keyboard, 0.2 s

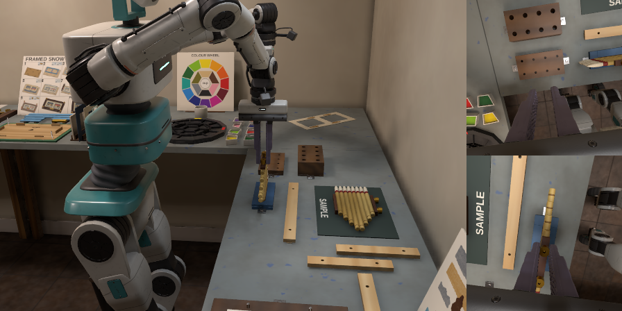R 71 491 1204, 0 100 0, -99 0 13, 16. L 95 379 1467, 0 100 0, -13 0 -99, 24. Base. Camera 628, -1 37 93, 100 3 0

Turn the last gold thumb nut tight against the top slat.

R> q3 z11
